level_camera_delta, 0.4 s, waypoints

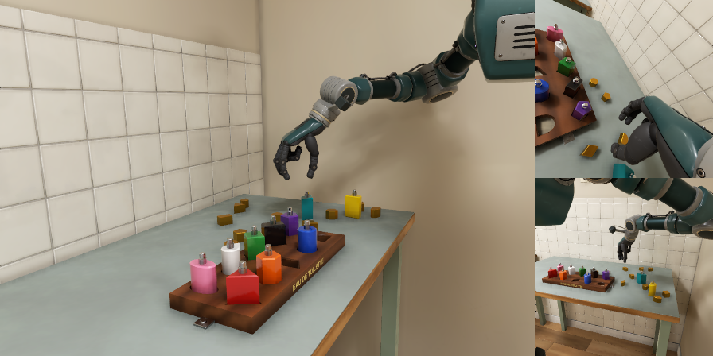R 72 168 951, 0 100 1, -99 0 -10, 43, tips 15 17 124, 24 76 126, 6 76 125, -10 40 66, -21 39 60. Base. Camera 316, 0 18 98, 100 3 0

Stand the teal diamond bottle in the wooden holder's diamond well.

R527525589500509500501t500500500i501500499m500500500r500500500l500500500 B500500500
